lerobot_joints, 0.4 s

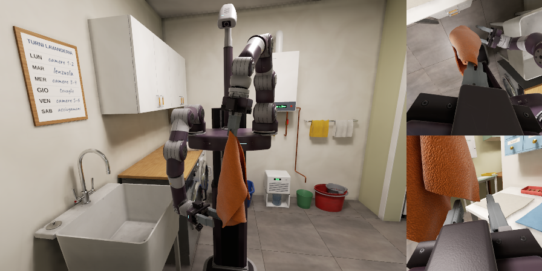R joints 7 93 37 62 -62 -105 -11, 428 -40 1034, 59 79 16, 80 -60 1, 44. L joints -22 7 12 103 9 50 -13, 407 23 1365, 8 -16 -98, -49 -86 10, 3. Torso joints 984. Base. Camera 1044 26 1484, -97 -16 -19, -16 99 -3
{"right_j1.pos": 6.7, "right_j2.pos": 92.7, "right_j3.pos": 37.2, "right_j4.pos": 61.7, "right_j5.pos": -62.4, "right_j6.pos": -104.9, "right_j7.pos": -11.0, "right_grip.pos": 47, "left_j1.pos": -21.7, "left_j2.pos": 7.0, "left_j3.pos": 12.5, "left_j4.pos": 103.3, "left_j5.pos": 8.9, "left_j6.pos": 49.8, "left_j7.pos": -13.1, "left_grip.pos": 3, "t1.pos": 983.7, "forward.pos": 0.0, "left.pos": 0.0, "turn_left.pos": 0.0}

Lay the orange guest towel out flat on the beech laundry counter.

{"right_j1.pos": 0.7, "right_j2.pos": 92.6, "right_j3.pos": 35.6, "right_j4.pos": 60.9, "right_j5.pos": -55.8, "right_j6.pos": -105.0, "right_j7.pos": -8.1, "right_grip.pos": 42, "left_j1.pos": -21.7, "left_j2.pos": 7.0, "left_j3.pos": 12.5, "left_j4.pos": 103.3, "left_j5.pos": 8.8, "left_j6.pos": 49.7, "left_j7.pos": -13.0, "left_grip.pos": 0, "t1.pos": 983.7, "forward.pos": 0.0, "left.pos": 0.0, "turn_left.pos": 0.0}
